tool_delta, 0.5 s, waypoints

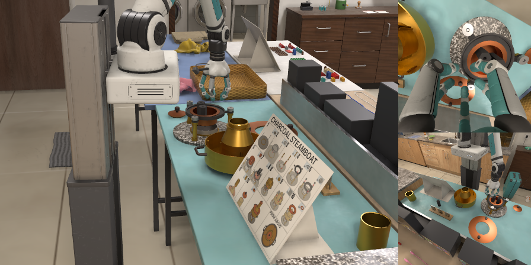R 79 655 1914, -1 100 0, 36 0 93, 45, tips 0 -31 147, 30 -10 147, 18 25 147, -18 25 147, -29 -9 147. Base. Camera 847, 1 39 92, 100 -2 0

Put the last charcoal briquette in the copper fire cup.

R329392484500499483501t500501500i500500500m500500500r500500500l500500500 B500500500
